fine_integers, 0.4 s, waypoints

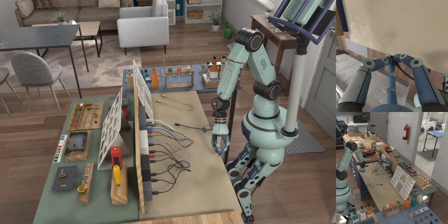R 317 270 936, 8 50 -86, -41 -77 -49, 6, tips 0 -7 145, 12 5 146, -11 5 147. Base. Camera 701 1352 1965, -8 -82 -57, -99 11 -2
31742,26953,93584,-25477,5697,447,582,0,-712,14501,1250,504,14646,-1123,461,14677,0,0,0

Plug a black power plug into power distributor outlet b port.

36388,40891,95761,-25639,6634,-3688,0,0,-611,14401,-234,183,13944,391,138,13952,14,4,-3
